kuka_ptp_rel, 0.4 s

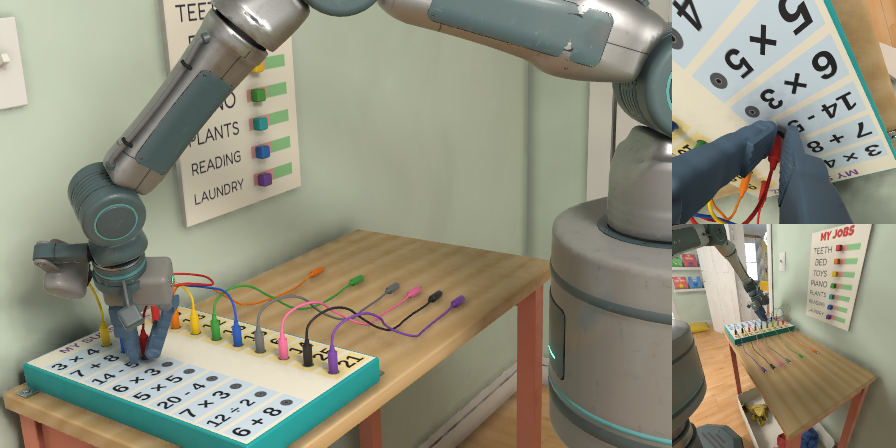R joints -15 63 74 -34 46 116, 706 76 54, 13 -38 -92, 97 24 4, 10. Torso joints 179. Base. Camera 187 1064 535, 23 -93 -29, -97 -22 -5

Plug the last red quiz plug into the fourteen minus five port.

PTP_REL {A1 0.01, A2 -0.28, A3 0.07, A4 0.24, A5 0.17, A6 -0.28}
GRIP(24.9)
